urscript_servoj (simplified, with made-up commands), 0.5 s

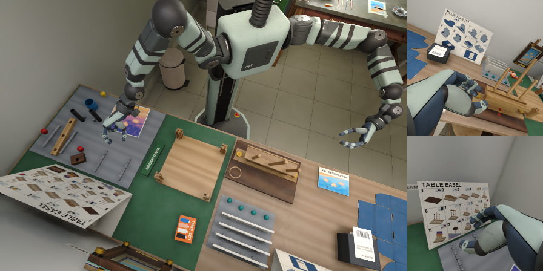R joints 160 26 -81 124 -28 28 35, 252 -653 269, 58 -17 -79, -14 -98 11, 36, tips 13 15 104, 20 64 105, 5 64 105, -8 34 55. L joints 101 56 63 76 15 -52 -19, 555 204 250, -39 -85 -37, -92 30 26, 20, tips 12 -23 105, 18 -55 105, 3 -55 105, -10 -56 102. Torso joints 763. Base. Camera 640 -471 962, -38 18 -91, 36 93 3
right: servoj([2.7995, 0.4508, -1.4153, 2.1726, -0.4889, 0.4958, 0.6104])
right: rq_move(141)
right: set_thumb([0.013, 0.015, 0.104])
right: set_index([0.020, 0.064, 0.105])
right: set_middle([0.005, 0.064, 0.105])
right: set_ring([-0.008, 0.034, 0.055])
left: servoj([1.7712, 0.9739, 1.1007, 1.3350, 0.2648, -0.9071, -0.3383])
left: rq_move(193)
left: set_thumb([0.012, -0.023, 0.105])
left: set_index([0.018, -0.055, 0.105])
left: set_middle([0.003, -0.055, 0.105])
left: set_ring([-0.010, -0.056, 0.102])
set_torso([0.763])
set_base([0.000, 0.000, 0.0000])

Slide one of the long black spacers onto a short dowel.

right: servoj([2.6363, 0.7168, -1.7305, 1.9969, -0.9017, 0.6100, 0.6845])
right: rq_move(140)
right: set_thumb([0.013, 0.016, 0.105])
right: set_ring([-0.008, 0.034, 0.056])
left: servoj([1.7721, 0.9744, 1.1006, 1.3358, 0.2653, -0.9069, -0.3383])
left: rq_move(194)
left: set_index([0.018, -0.056, 0.105])
set_base([0.000, 0.000, 0.0001])
